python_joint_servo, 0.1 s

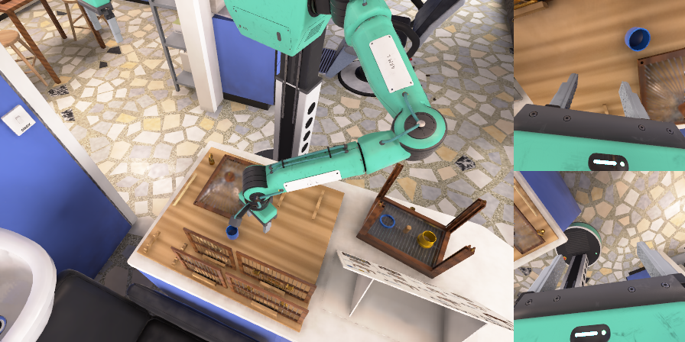R joints 105 70 -92 120 -80 98 -129, 475 -348 468, 0 0 -100, 0 -100 0, 110. L joints 63 54 -90 97 71 -71 38, 548 322 129, -1 0 -100, -14 -99 0, 64. Torso joints 884. Base. Camera 840 585 930, -44 -39 -81, -65 76 -2
right.servo_j([1.833, 1.216, -1.608, 2.086, -1.389, 1.707, -2.260])
right.gripper.move(0.110)
left.servo_j([1.094, 0.942, -1.570, 1.699, 1.233, -1.233, 0.672])
left.gripper.move(0.064)
torso.move(0.884)
base.move(0.000, 0.000, 0.000)

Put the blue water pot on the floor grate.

right.servo_j([1.833, 1.217, -1.608, 2.088, -1.388, 1.707, -2.259])
left.servo_j([1.082, 0.814, -1.566, 1.582, 1.225, -1.225, 0.630])
base.move(0.000, 0.000, -0.001)
